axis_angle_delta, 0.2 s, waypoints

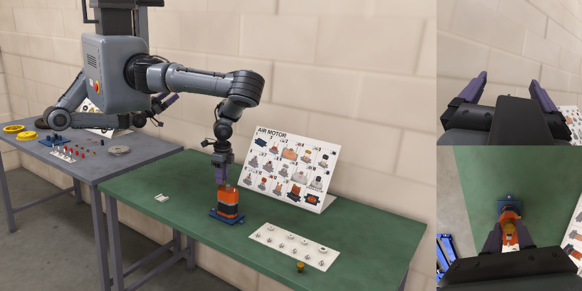R 303 -288 1009, 0 0 -100, 85 53 0, 31. L 328 233 1246, 86 0 51, 0 -100 0, 94. Base. Camera -401 -1396 1640, 49 80 -35, 85 -52 2

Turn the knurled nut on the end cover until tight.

right position: 0.0 0.0 0.0; rotation: 0.00 0.00 1.00 16.5; gripper: 0.0
left position: 0.0 0.0 0.0; rotation: 0.41 0.89 0.21 0.1
base: 0.0 0.0 0.0
